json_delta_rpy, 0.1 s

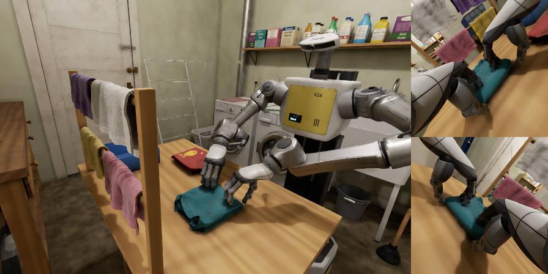R 670 -60 833, 23 12 -97, 86 43 26, 43, tips 14 21 134, 25 81 135, 6 81 135, -11 82 132. L 670 55 834, 23 -11 -97, -87 42 -26, 44, tips 14 -21 134, 25 -81 135, 7 -80 135, -11 -82 132. Base. Camera 1122 397 1252, -62 -71 -34, -76 65 4

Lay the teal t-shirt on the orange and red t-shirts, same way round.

{"right": {"position": {"x": 1.0, "y": 0.5, "z": -2.7}}, "left": {"position": {"x": 1.8, "y": -0.1, "z": -3.2}}}
